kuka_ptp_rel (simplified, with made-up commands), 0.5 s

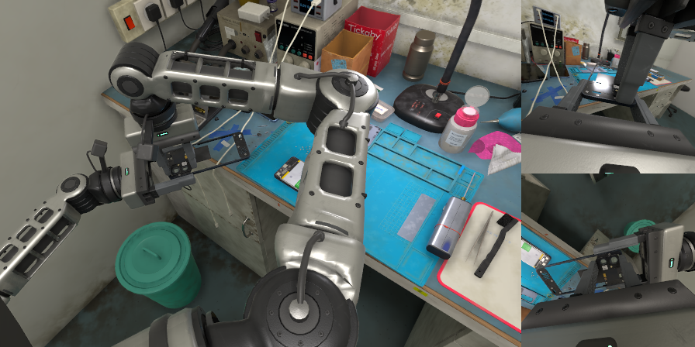R joints 88 45 -77 105 92 -102 71, 432 -185 886, 1 0 -100, 18 98 0, 39. L joints 55 5 -67 66 139 -47 91, 448 -195 863, -17 -98 -1, -98 17 -1, 73. Torso joints 284. Camera -8 -188 1353, 58 -20 -79, -44 -89 -9

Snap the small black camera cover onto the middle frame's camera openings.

R: PTP_REL {A1 0.63, A2 -0.54, A3 0.24, A4 -0.51, A5 0.65, A6 -1.06, A7 0.28}
R: GRIP(0.1)
L: PTP_REL {A1 -0.03, A2 -0.18, A3 0.20, A4 -0.33, A5 0.06, A6 -0.27, A7 -0.21}
L: GRIP(63.0)
